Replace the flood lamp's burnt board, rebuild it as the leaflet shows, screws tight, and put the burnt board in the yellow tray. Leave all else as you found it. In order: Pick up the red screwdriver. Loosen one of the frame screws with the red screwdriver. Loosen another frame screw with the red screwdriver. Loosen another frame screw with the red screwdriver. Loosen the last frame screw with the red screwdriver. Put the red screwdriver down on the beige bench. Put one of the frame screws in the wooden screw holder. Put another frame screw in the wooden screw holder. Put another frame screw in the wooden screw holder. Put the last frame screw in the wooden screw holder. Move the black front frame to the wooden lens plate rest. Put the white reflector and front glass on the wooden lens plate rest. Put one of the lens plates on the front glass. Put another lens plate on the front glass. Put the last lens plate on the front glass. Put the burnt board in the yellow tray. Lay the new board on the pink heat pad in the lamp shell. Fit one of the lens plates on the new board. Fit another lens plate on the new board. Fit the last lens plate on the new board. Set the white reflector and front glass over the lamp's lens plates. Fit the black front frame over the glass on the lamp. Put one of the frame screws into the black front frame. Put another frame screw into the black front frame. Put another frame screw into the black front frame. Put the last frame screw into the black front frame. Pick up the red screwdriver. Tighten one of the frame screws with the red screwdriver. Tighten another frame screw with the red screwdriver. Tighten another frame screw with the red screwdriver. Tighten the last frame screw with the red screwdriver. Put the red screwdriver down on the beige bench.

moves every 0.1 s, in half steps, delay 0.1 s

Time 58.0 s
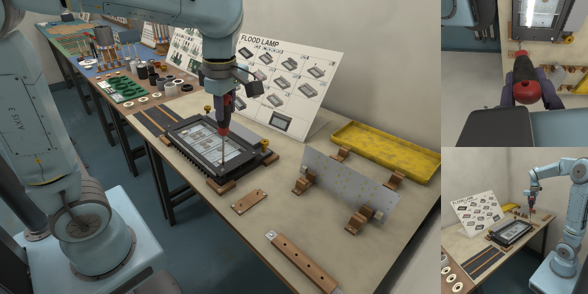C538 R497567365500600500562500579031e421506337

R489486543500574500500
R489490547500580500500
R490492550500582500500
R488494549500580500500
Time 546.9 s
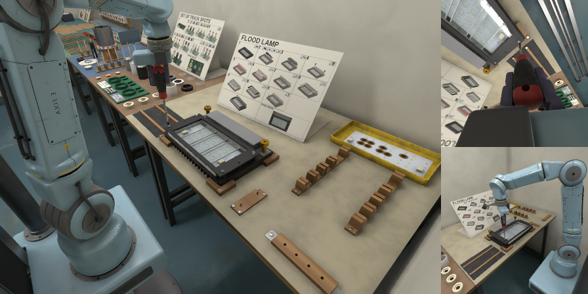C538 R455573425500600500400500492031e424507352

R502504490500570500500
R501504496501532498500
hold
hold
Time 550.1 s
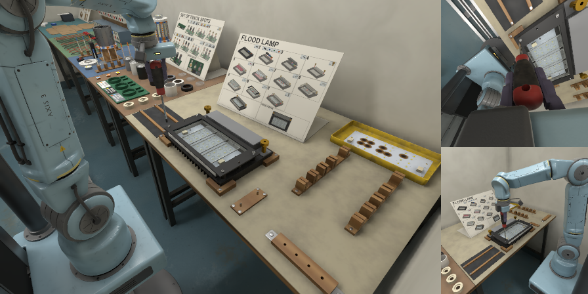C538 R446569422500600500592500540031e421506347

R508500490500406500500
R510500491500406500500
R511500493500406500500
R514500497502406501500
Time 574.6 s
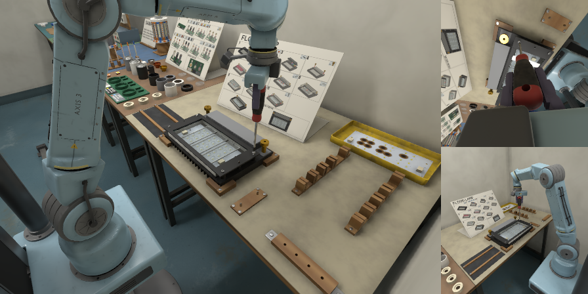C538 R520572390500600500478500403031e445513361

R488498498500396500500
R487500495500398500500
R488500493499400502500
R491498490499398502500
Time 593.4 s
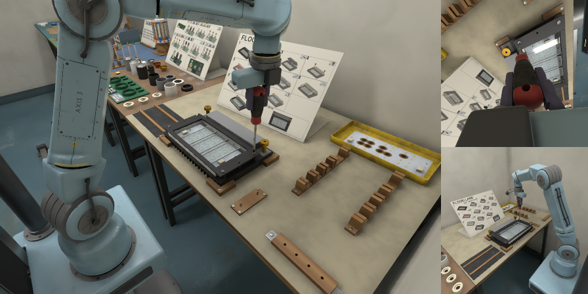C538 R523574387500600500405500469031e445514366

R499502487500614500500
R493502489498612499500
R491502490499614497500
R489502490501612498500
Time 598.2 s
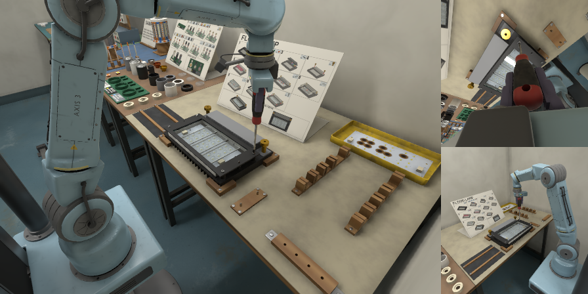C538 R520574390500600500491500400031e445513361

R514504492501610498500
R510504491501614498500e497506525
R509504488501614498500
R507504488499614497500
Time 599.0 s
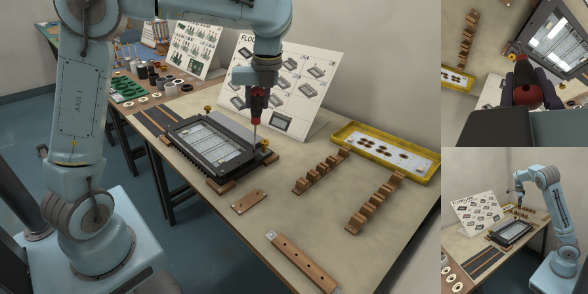C538 R523574385500600501402500519031e444515369

R491502490499612497500
R488502491501610498500
R491502495501576498500
hold
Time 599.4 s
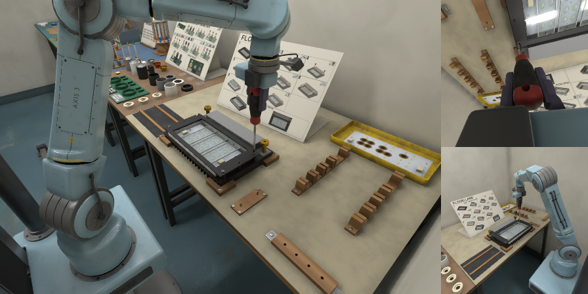C538 R521574383500600500448500586031e441516374

R500502500500506500500
hold
R500502500498498499500
R505496504498462499500
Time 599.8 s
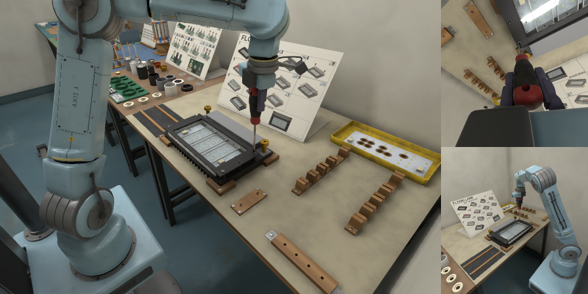C538 R521574382500600501460499592031e440516375

R511490506499416502500
R512490509499394502500
R509494512500390500500
R506498513500390500500
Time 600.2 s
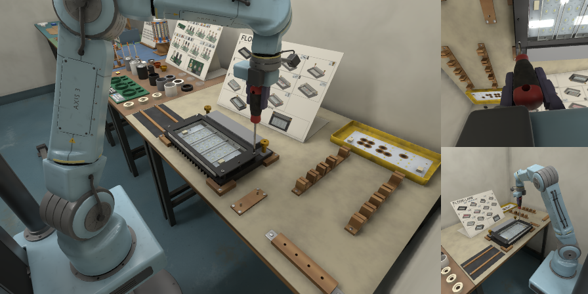C538 R522573384500600500420500560031e443515371

R506500513499390502500
R501500515499388502500
R496500516499388502500
R495500513499388502500
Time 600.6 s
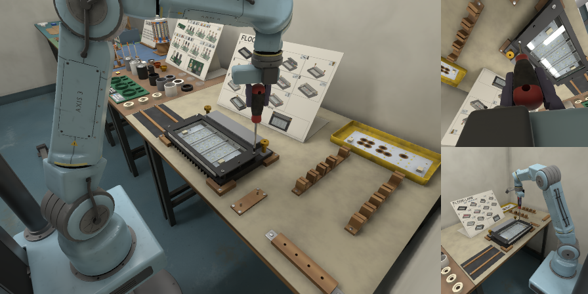C538 R523572387500600500402500480031e445514366

R493500512499390502500
R490500509500390500500
R486500508500394500500
R485500505499392502500
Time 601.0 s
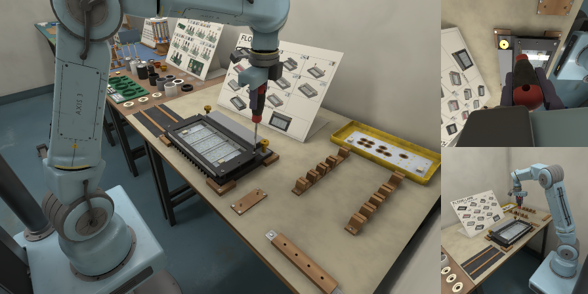C538 R522572389500600500449500414031e445513363

R487500501499394502500
R487500500500396500500
R486498497500396500500
R488498493499396502500
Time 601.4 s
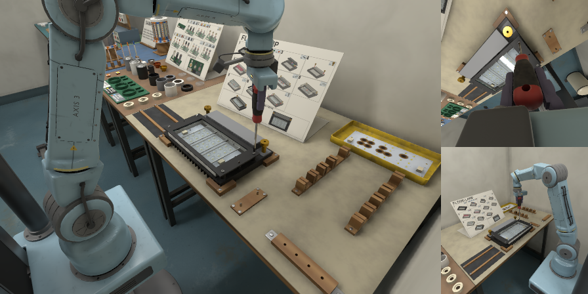C538 R519572390500600500527500404031e444512358

R491500490499398502500
R491500490500398500500
R491500488502400501500
R496500488500402500500
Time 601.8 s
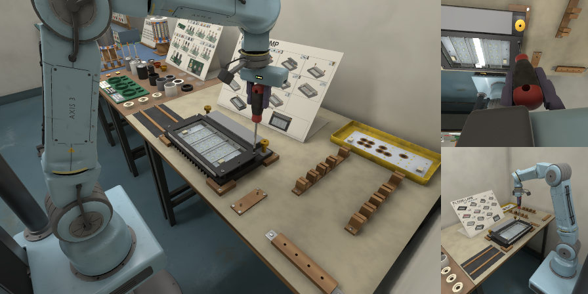C538 R516572388500600500587500452031e443511355

R499500487500402500500
R500504487500404500500
R503510486500404500500
R503510492e499500502
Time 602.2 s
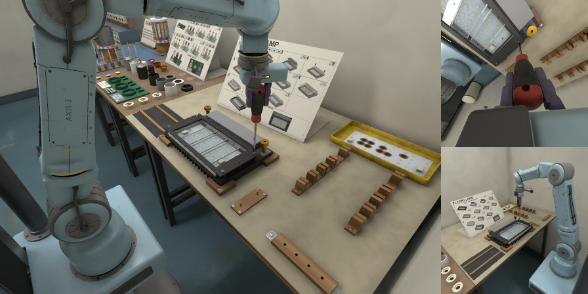C538 R516573385500600500597500524031e443510352

R499506502500526500500
R498504512500580500500
R500504513500596500500
R501504515500600500500
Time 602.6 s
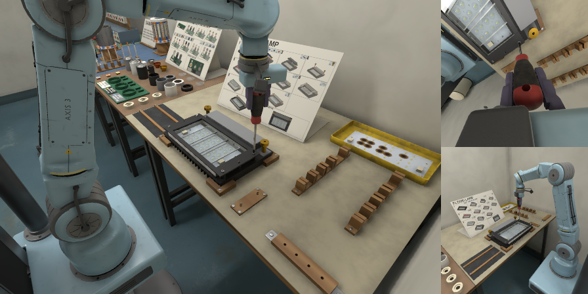C538 R516574385500600500598500519031e443510353

R503504514500600500500
R506504513500600500500
R509504512500600500500
R511504510500602500500
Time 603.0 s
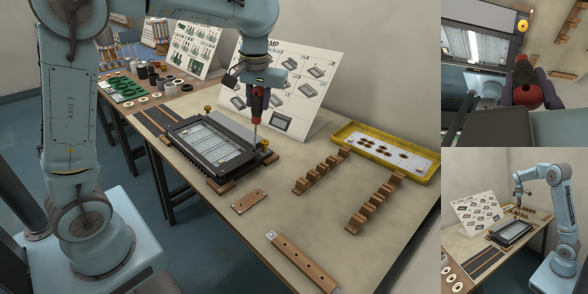C538 R516574388500600500585500447031e443511356

R512504509501606498500
R513504505501606498500
R514504503501608498500
R515504499500610500500
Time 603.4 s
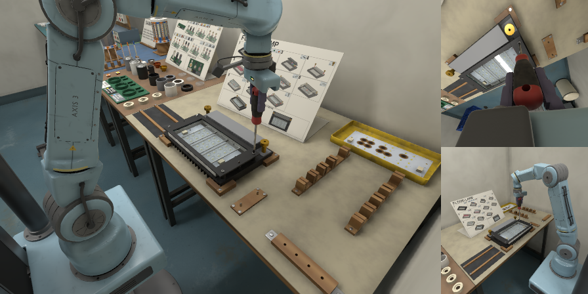C538 R518574390500600500524500403031e444512359

R516504497500610500500
R515504495501610498500
R511504493499610497500e499506525
R510504489501612498500
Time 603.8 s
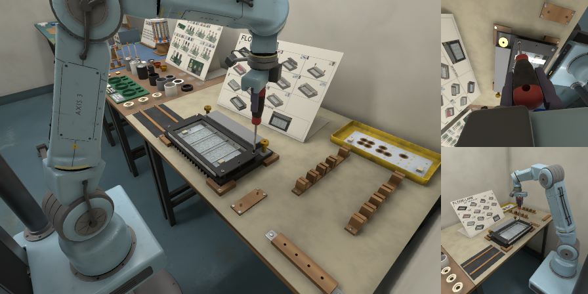C538 R522574389499600500446500416031e446514363

R509504488501614498500
R505502487501614498500
R501502485499612497500
R497502484501614498500
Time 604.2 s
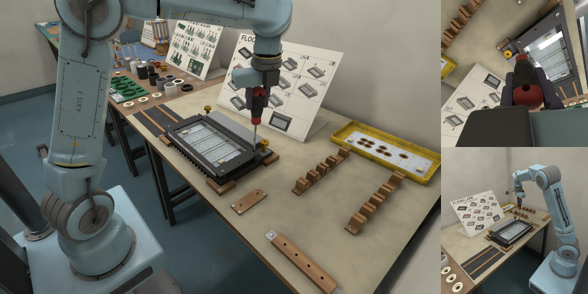C538 R523574386500600500401500485031e445515367

R496502488500604500500
R498502493498562499500
R499502497498520499500
hold
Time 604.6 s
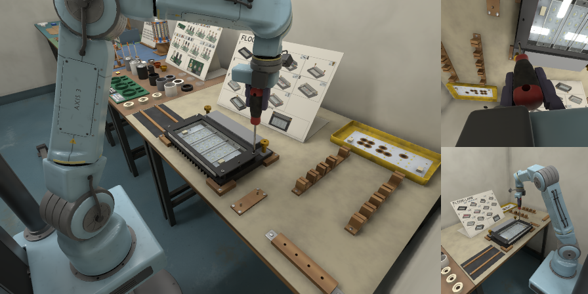C538 R523574384500600500414500551031e443515370

hold
R497502497498536499500
R494502493498570499500
R492502493498582499500
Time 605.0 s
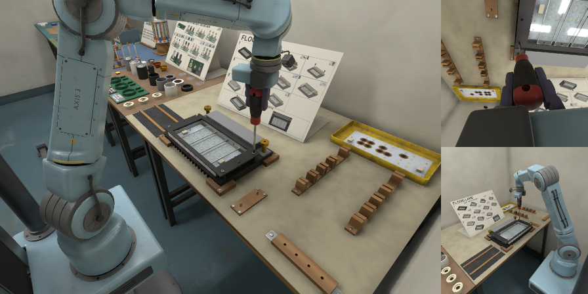C538 R522574384500600500421500561031e442515371

R491502495500578500500e488508527
R492502497500550500500
R498502499498520499500
hold
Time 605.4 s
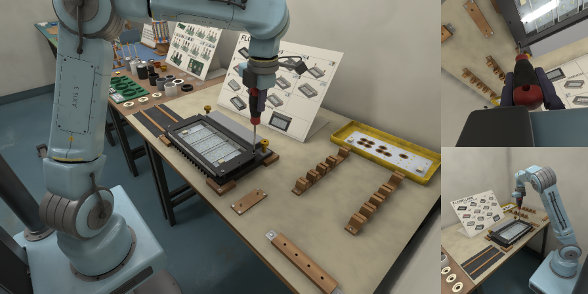C538 R521574382500600500460500591031e440516375

hold
R494502500500550500500
R488502498500590500500
R489500500500566500500
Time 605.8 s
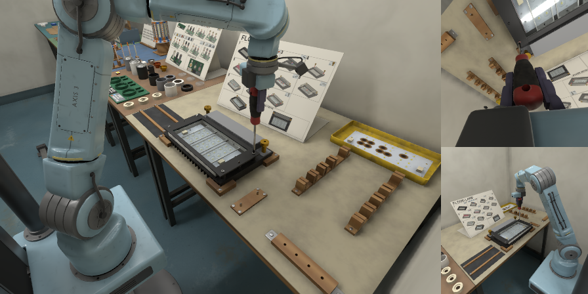C538 R520574382500600501474499597031e439517377

R496500500500526500500
hold
hold
R500500500499498502500
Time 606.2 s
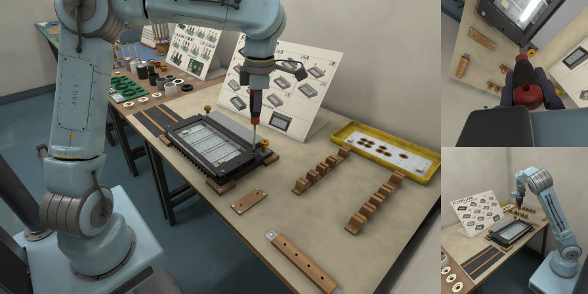C538 R519574382500600500502500600031e438518380

R502500501499494502500
R503492499500492500500
R500480500500490500500
R493474506500478500500
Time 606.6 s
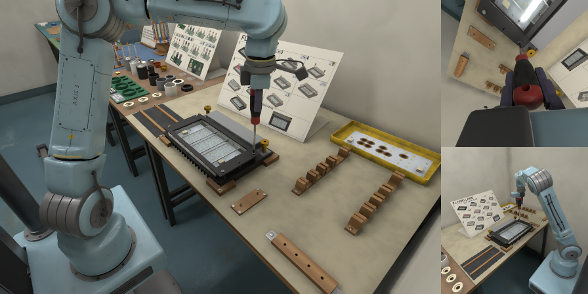C538 R519574382500600500498500600031e438518380

R488476515500460500500
R481478523499434502500
R474482531499410502500
R471488538499396502500
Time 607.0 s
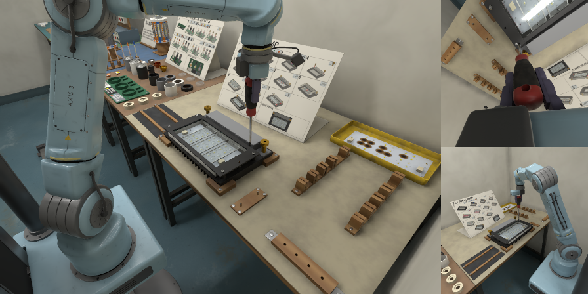C538 R517568385500600500467500594031e436515374

R468490540499390502500
R468492540501388503500
R467494539502386501500
R468496540500388500500
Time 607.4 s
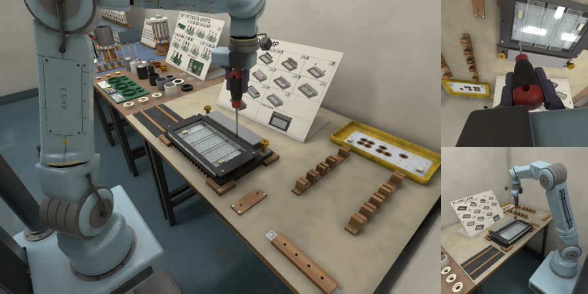C538 R510566394500600500408500539031e434511366

R465496543499386502500
R468496541499388502500
R468496541499384502500
R467498539499384502500
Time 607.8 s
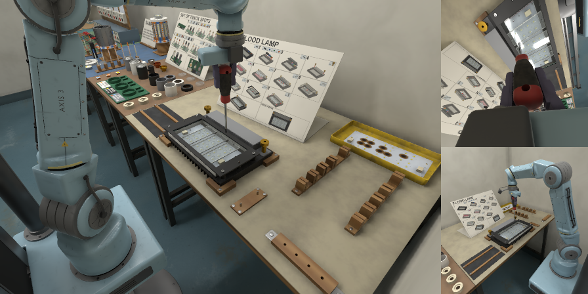C538 R502565403500600500410500456031e432510362

R467498539500388500500
R466498541500386500500
R468500541499388502500
R468500541499386502500
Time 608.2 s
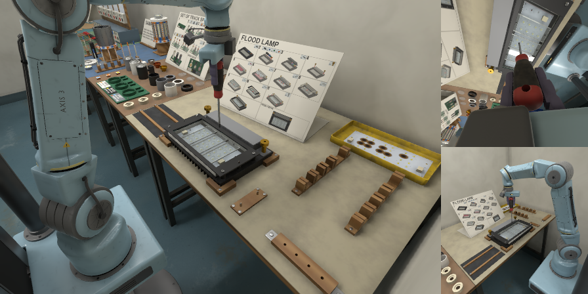C538 R495565411500600500477500403031e431510361

R468500540500386500500
R467500539500386500500
R467502539500388500500e494502511
R466502541500384500500
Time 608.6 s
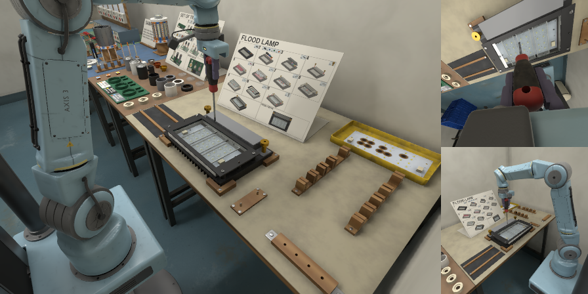C538 R488565420500600500559500420031e431510362

R466502541500386500500
R468504540500386500500
R468504540500386500500
R467506539499386502500
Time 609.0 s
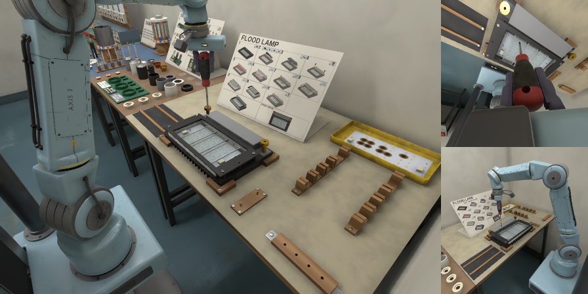C538 R480565429500600500600500495031e431511365

R466508541499388502500
R472512536502400501500
R476512530502416501500
R482512519500442500500
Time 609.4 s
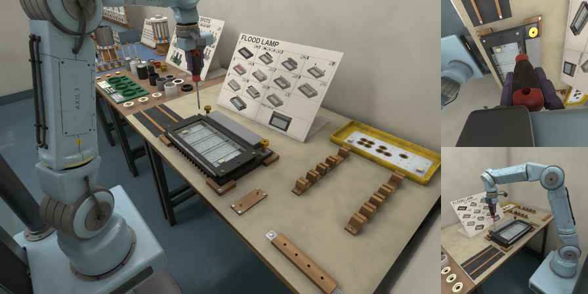C538 R473567438500600500571500570031e432512368

R490512511500466500500
R497508503500484500500
R499502502
hold
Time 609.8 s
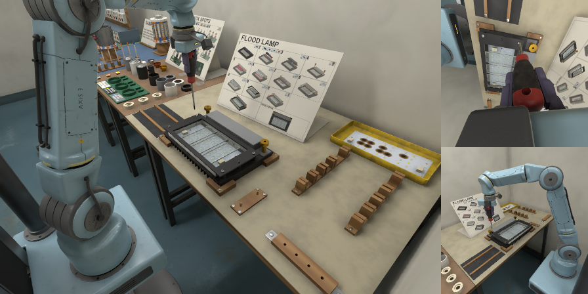C538 R471570440500600500546500589031e433512369

hold
R505508493
R510516489
R512520490
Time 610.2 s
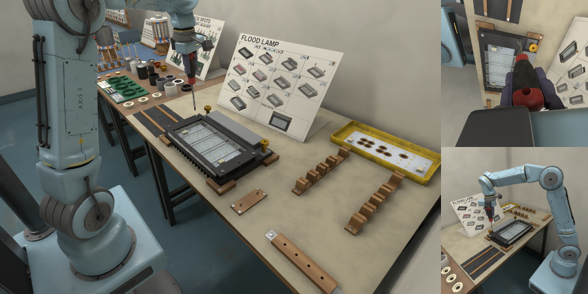C538 R471571440500600500546500589031e433512369

R507520492
R504518495
R501514498
R501508498500500500500
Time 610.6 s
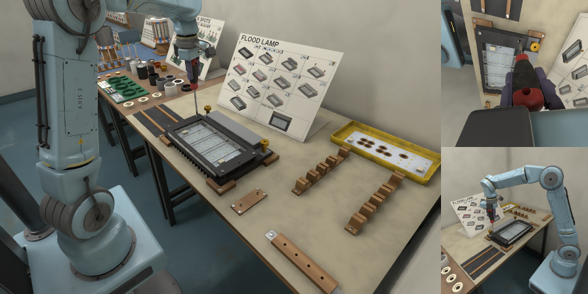C538 R473575438500600500546500589031e433512368

hold
hold
hold
R494506504498540499500
R489506507498580499500
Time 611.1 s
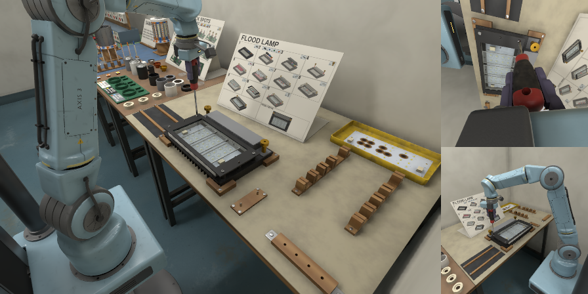C538 R473575438500600501546499589031e433512368

R492506505498566499500e487502512
R497506503500528500500
hold
hold
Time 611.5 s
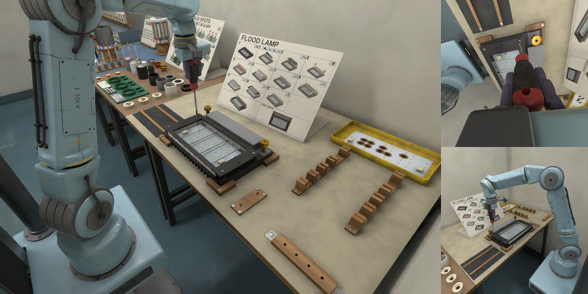C538 R471575439500600501578500562031e431512369

R496506505499542502500
R492506510500582500500
R495506509498564499500
R499504504500526500500
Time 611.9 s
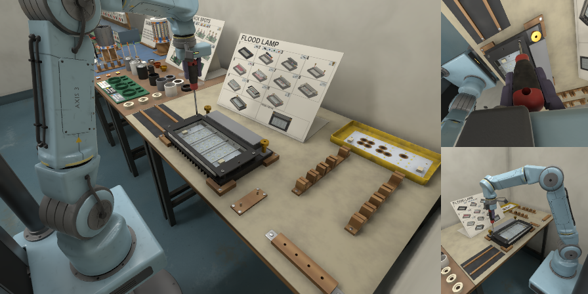C538 R470575440500600501593500536031e430512370

hold
hold
R497504508500542500500
R496504511500582500500
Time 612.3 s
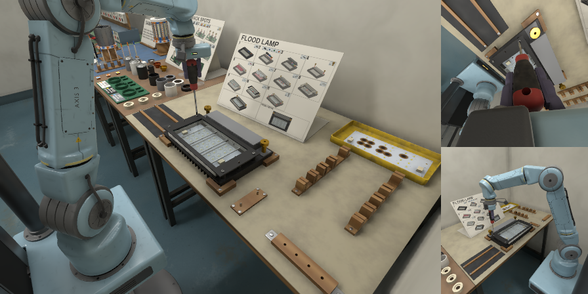C538 R470575440500600501597500525031e430512371

R497504509500568500500
hold
R501502503499508502500
hold
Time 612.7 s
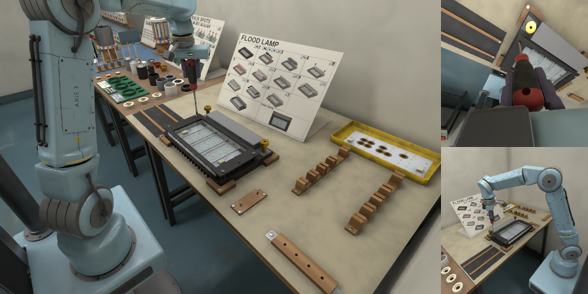C538 R469575442500600500599500485031e429513372

R500502500500504500500
hold
hold
R502502507500548500500
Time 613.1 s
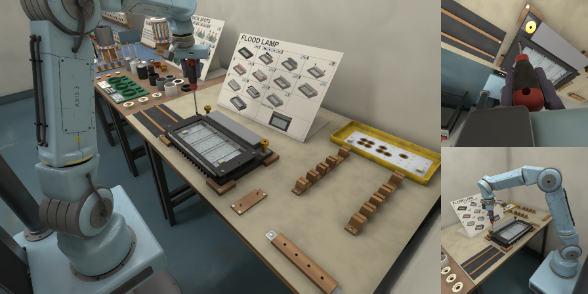C538 R469575442500600500599500485031e429513372

R501502513500586500500
R501502509500568500500
R501502503
hold
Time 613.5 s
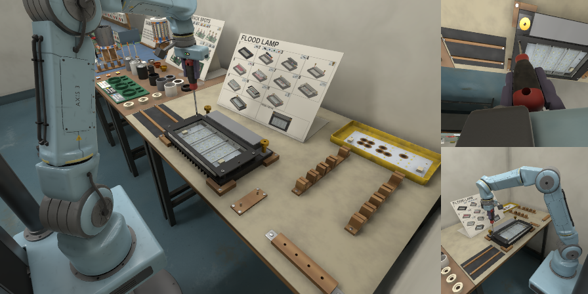C538 R469575444500600500586500448031e428514375

hold
R500502500500504500500
R500502500500500500500
R501502498500494500500
R501502498499490502500
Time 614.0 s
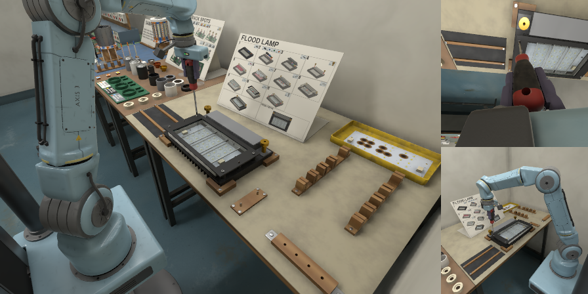C538 R469575444500600500585500448031e428514375

R501502498499490502500
R500502500500492500500
R498496499
R500490500
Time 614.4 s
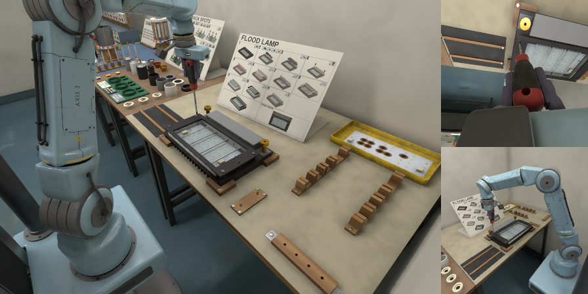C538 R469575443500600500588500453031e429514374

R500484500
R500484500
R500490500
R500496500
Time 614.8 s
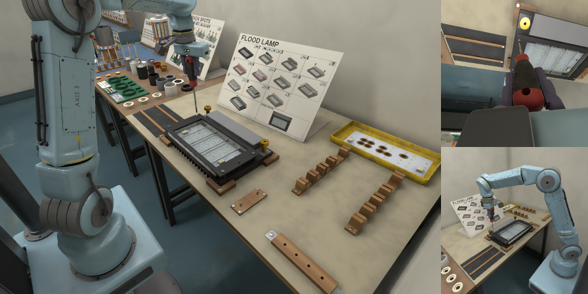C538 R469572443500600500589500454031e429513374

hold
hold
R501488498
R502478494497498501500
R512478479495492502500
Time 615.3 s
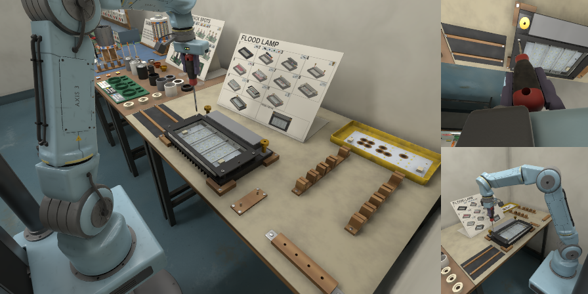C538 R470570443500600500589500454031e429513374

R525484460492486504500
R541488434490480505500
R553496415485474507500
R560502405481472506500
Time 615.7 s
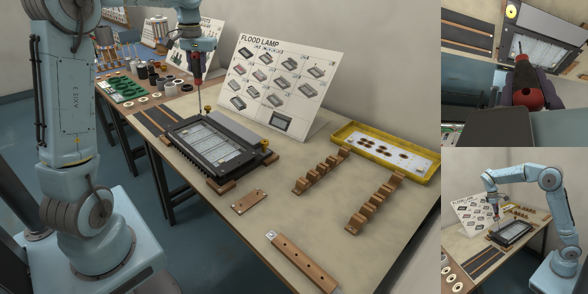C538 R476567432497600493594500465031e430512370

R564506400479470505500
R565508398480468503500
R565512398480468503500e509498486
R562514401480470501500
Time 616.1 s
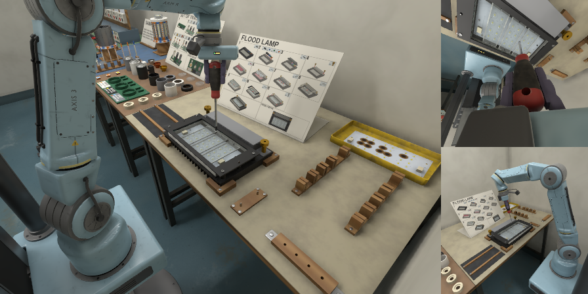C538 R491569410497597478599500488031e434511365

R564514402478470501500
R568516397479468499500
R566518401480468497500
R564518402481470495500
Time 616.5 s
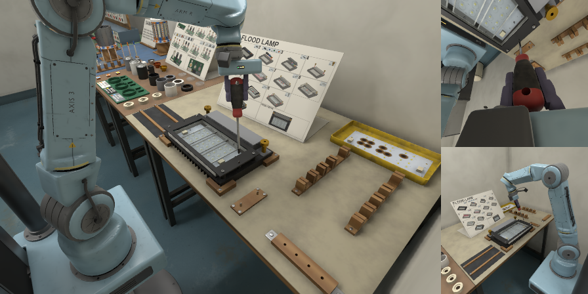C538 R505572388504593463599501512031e437511362

R566520403479470494500
R567522405479470494500
R567524403481468493500
R567526403482468491500
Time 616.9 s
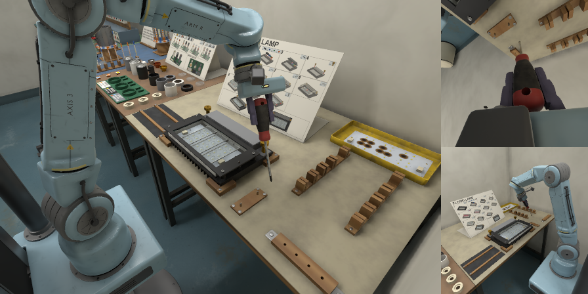C538 R520577367517586452594501534031e440511359

R566528407483468489500
R565532409483470489500
R564536408484470490500
R557540421487472489500
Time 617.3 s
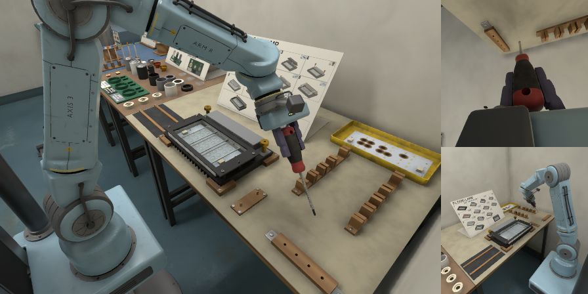C538 R534584346534577447584501555031e444511357

R550546433489476490500
R536544456492484493500
R519540477498490495500e523512519
R500540500e513510524
